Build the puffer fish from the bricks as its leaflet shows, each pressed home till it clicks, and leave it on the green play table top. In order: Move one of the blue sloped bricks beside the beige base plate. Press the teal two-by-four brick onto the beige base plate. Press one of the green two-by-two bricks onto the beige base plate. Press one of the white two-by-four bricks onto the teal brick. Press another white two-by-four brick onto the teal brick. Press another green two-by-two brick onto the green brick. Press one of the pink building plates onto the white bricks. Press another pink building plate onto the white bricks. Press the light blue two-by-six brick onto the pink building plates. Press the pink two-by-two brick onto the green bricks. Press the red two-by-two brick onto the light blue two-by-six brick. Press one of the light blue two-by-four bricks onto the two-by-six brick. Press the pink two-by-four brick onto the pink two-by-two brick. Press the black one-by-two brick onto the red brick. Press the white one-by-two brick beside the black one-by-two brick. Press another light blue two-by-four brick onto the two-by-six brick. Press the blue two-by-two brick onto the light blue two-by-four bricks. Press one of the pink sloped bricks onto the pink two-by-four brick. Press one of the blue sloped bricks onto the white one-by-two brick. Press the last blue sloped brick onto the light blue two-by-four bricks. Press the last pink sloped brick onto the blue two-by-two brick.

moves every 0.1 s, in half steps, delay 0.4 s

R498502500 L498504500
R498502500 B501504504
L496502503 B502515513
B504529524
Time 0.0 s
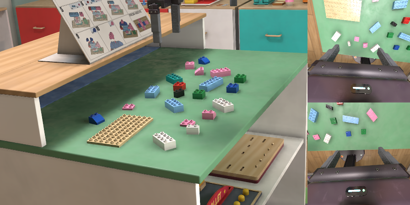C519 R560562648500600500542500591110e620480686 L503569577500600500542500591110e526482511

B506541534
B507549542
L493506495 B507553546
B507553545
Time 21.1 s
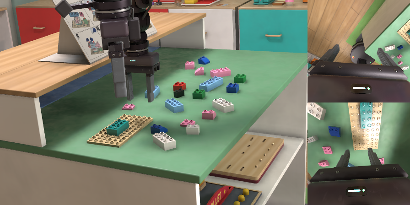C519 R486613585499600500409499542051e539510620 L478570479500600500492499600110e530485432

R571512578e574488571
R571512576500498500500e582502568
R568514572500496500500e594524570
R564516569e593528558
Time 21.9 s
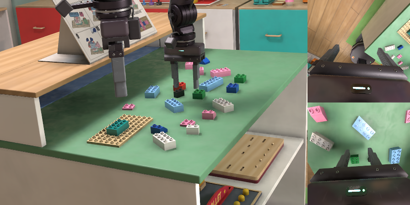C519 R518617618499600500408499539051e571512652 L479570480500600500492500600110e530485432

hold
hold
hold
R498518498
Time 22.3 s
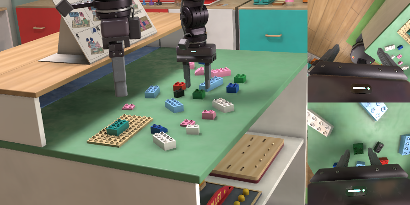C519 R524621624500600500407500538051e577513654 L479570480500600500492500600110e530485432

R498534498
R498532500
R498522500
R498512500
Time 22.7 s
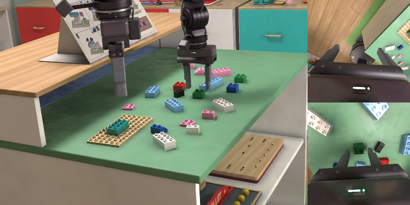C519 R524623624500600500407500538051e577514654 L479570480500600500492500600110e530485432

hold
hold
R498502500500500500460
R498504500500500500460
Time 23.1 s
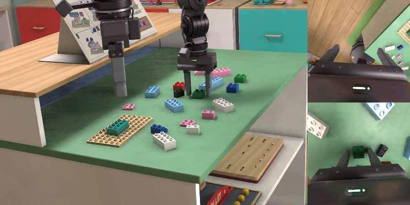C519 R524627624500600500407500538051e575516654 L479570480500600500492500600110e530485432

R498504500500500500460
hold
R498502500500500500460
R498502500500500500469
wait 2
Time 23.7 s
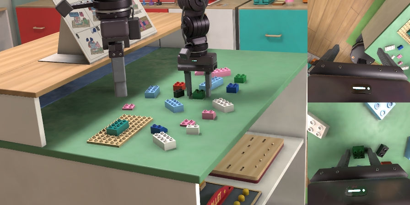C519 R524627624500600500407500538035e575516654 L479570480500600500492500600110e530485432

R496498499
R496490499
R491480493
R479472483500502498500
R463472470498502498500
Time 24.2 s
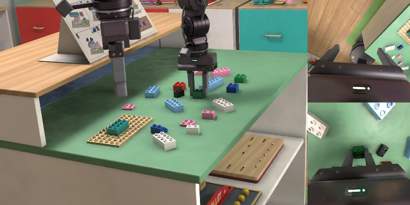C519 R524627624500600500407500538030e575516654 L479570480500600500492500600110e530485432

R447478458496502499500
R432484446495502497500
R425488439495502497500
R423492438494504499500
